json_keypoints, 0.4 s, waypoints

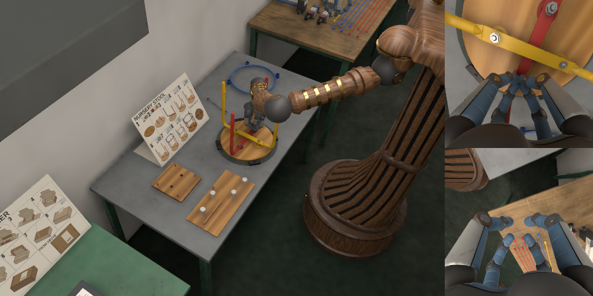R 539 -487 388, 0 0 -100, 43 -90 0, 40, tips 0 -30 179, 30 0 179, 0 30 179, -29 0 178. L 611 276 58, 0 0 -100, 43 90 0, 2, tips 0 10 178, 12 0 179, 0 -12 179, -11 1 178. Base. Camera -42 1617 1579, 35 -55 -75, -84 -54 1
{"right": {"points": [539.2, -487.1, 507.9, 526.1, -459.8, 388.0, 551.9, -513.9, 387.8], "thumb": [0.0, -29.8, 178.6], "index": [30.0, -0.2, 178.7], "middle": [-0.1, 29.7, 178.5], "ring": [-29.3, -0.1, 178.5]}, "left": {"points": [610.8, 276.0, 177.6, 615.3, 285.9, 57.6, 606.0, 266.0, 57.6], "thumb": [0.0, 10.0, 177.8], "index": [12.4, -0.3, 178.9], "middle": [-0.1, -11.5, 178.8], "ring": [-11.2, 1.5, 177.7]}, "base": [0.0, 0.0, 0.000]}

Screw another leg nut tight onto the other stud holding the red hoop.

{"right": {"points": [539.7, -487.1, 508.0, 526.6, -459.8, 388.1, 552.4, -513.9, 388.0], "index": [30.1, -0.2, 178.7], "middle": [-0.1, 29.8, 178.5], "ring": [-29.4, -0.1, 178.4]}, "left": {"points": [610.1, 275.8, 173.4, 623.5, 280.6, 53.4, 596.3, 271.8, 53.4], "thumb": [0.0, 16.5, 181.2], "index": [12.7, -0.4, 179.6], "middle": [0.8, -13.7, 179.9], "ring": [-12.2, -0.5, 178.7]}, "base": [0.0, -0.1, 0.000]}
